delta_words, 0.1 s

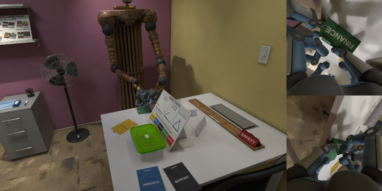R -4 798 1475, 39 68 -62, -11 -64 -76, 15, tips 0 0 179, 34 0 132, 0 35 132, -34 0 132. L -14 755 1410, -56 82 3, 82 57 -4, 12, tips 0 -2 177, 34 0 132, 0 -34 132, -34 0 132. Base. Camera 814, -2 42 91, 100 5 0

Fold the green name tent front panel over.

R right 1 down 4 away 2 tipaway 0 open 12t500487506i500500501m500500500r500500500 L left 1 down 3 tipaway 1 ccw 2 tipright 5 open 3t500503502i500500500m500500499r500501501 B500500500
